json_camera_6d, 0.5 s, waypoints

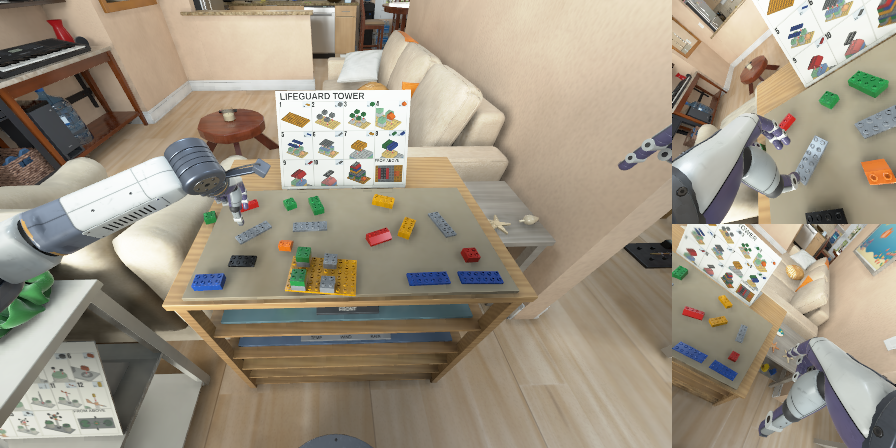R 421 -47 320, 0 71 71, 0 -71 71, 72, tips 15 -12 123, 15 105 124, 6 44 74, -10 40 66, -21 39 60. L -237 -29 626, 0 71 70, 20 69 -70, 43, tips 15 -18 124, 23 -75 126, 7 -76 125, -10 -40 66, -21 -40 59. Base. Head 0 45. Camera 521, 0 -71 -71
{"right": {"position": [0.421, -0.047, 0.320], "rotation": [-1.000, -0.002, 0.000, 0.001, -0.707, 0.707], "gripper": 0.072, "thumb": [0.015, -0.012, 0.123], "index": [0.015, 0.105, 0.124], "middle": [0.006, 0.044, 0.074], "ring": [-0.010, 0.040, 0.066], "little": [-0.021, 0.039, 0.060]}, "left": {"position": [-0.237, -0.029, 0.626], "rotation": [0.980, -0.139, 0.140, 0.197, 0.688, -0.698], "gripper": 0.043, "thumb": [0.015, -0.018, 0.124], "index": [0.023, -0.075, 0.126], "middle": [0.007, -0.076, 0.125], "ring": [-0.010, -0.040, 0.066], "little": [-0.021, -0.040, 0.059]}, "base": [0.000, 0.000, 0.000], "head": [0.001, 0.785]}

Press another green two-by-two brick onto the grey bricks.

{"right": {"position": [0.420, -0.047, 0.320], "rotation": [-1.000, -0.001, 0.000, 0.001, -0.706, 0.708], "gripper": 0.072, "thumb": [0.015, -0.012, 0.123], "index": [0.016, 0.106, 0.124], "middle": [0.006, 0.043, 0.075], "ring": [-0.010, 0.040, 0.066], "little": [-0.021, 0.039, 0.060]}, "left": {"position": [-0.372, -0.057, 0.705], "rotation": [0.915, -0.286, 0.285, 0.404, 0.646, -0.648], "gripper": 0.043, "thumb": [0.015, -0.017, 0.124], "index": [0.023, -0.075, 0.126], "middle": [0.007, -0.076, 0.125], "ring": [-0.010, -0.040, 0.066], "little": [-0.021, -0.040, 0.059]}, "base": [0.000, 0.000, 0.000], "head": [0.001, 0.784]}
